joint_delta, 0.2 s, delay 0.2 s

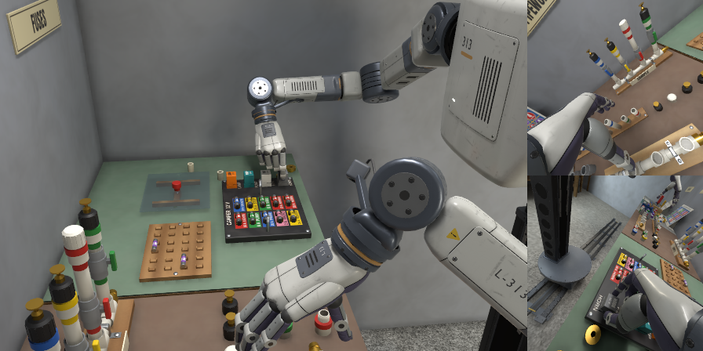R joints 5 56 -5 84 94 -97 -87, 377 -431 50, -17 0 -99, 2 100 0, 18, tips 15 23 124, 15 69 125, 7 45 64, -10 43 57, -22 42 52. L joints 16 53 -11 130 41 -89 37, 471 298 204, 0 1 -100, -100 0 0, 96, tips 15 12 123, 21 -106 124, 4 -106 125, -13 -107 122, -28 -104 102. Torso joints 752. Base. Camera 557 707 629, -10 -88 -46, -99 11 0

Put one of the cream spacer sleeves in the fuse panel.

R500504503505504497505507t500495500i500505500m499499510r500498507l501498506 B500500500
